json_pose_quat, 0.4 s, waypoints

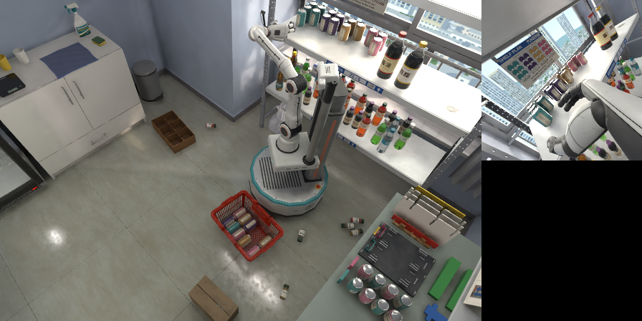R 57 -546 1214, -33 -90 -28, -93 36 -6, 78, tips 21 17 176, 34 116 178, 9 116 178, -14 57 94, -30 55 84. Base. Camera 558 1356 2333, -7 -59 -81, -99 11 1
{"arm": {"position": [0.057, -0.546, 1.214], "rotation": [0.483, 0.438, -0.668, 0.358], "gripper": 0.078, "thumb": [0.021, 0.017, 0.176], "index": [0.034, 0.116, 0.178], "middle": [0.009, 0.116, 0.178], "ring": [-0.014, 0.057, 0.094], "little": [-0.030, 0.055, 0.084]}, "base": [0.000, 0.000, 0.000]}

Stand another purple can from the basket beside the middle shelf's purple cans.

{"arm": {"position": [0.159, -0.533, 1.102], "rotation": [0.418, 0.579, -0.628, 0.309]}}
